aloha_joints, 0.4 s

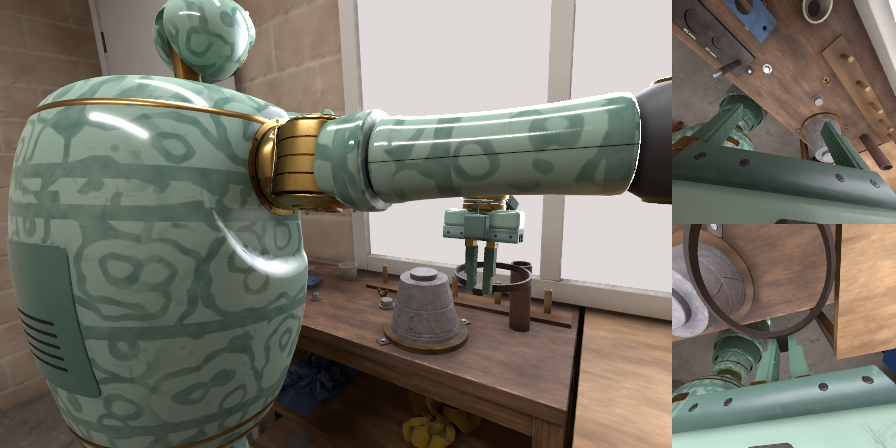R joints 84 91 -75 134 -123 118 8, 302 -379 156, -17 1 -98, -9 -100 0, 13. L joints 126 13 -109 89 153 -93 125, 461 9 246, -14 -8 -99, 49 -87 0, 110. Torso joints 276. Base. Camera -249 -481 371, 81 55 -19, 55 -83 -7
[2.203, 0.222, -1.900, 1.554, 2.678, -1.621, 2.177, 1.00, 1.467, 1.594, -1.309, 2.332, -2.144, 2.058, 0.138, 0.12, 0.276, 0.000, 0.000, 0.000]

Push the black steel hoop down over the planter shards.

[2.174, 0.103, -1.931, 1.538, 2.660, -1.348, 2.475, 1.00, 1.617, 1.343, -1.368, 2.415, -2.097, 2.119, 0.446, 0.00, 0.276, 0.000, 0.000, 0.000]
